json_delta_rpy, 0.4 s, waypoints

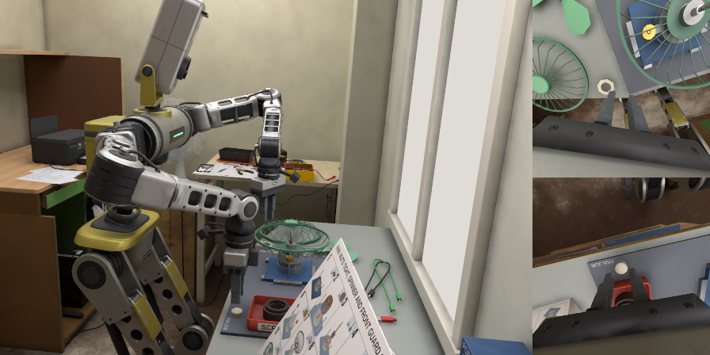R 353 -292 62, 0 0 -100, -5 100 0, 28. L 359 85 121, 0 0 -100, -50 -87 0, 22. Base. Camera 544 -1234 579, -14 96 -25, 99 16 4

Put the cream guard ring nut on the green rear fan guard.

{"right": {"position": {"x": 0.0, "y": -0.1, "z": -0.1}}, "left": {"position": {"x": -4.5, "y": 35.6, "z": -41.9}, "rotation": {"roll": -0.1, "pitch": 0.0, "yaw": 49.6}}}
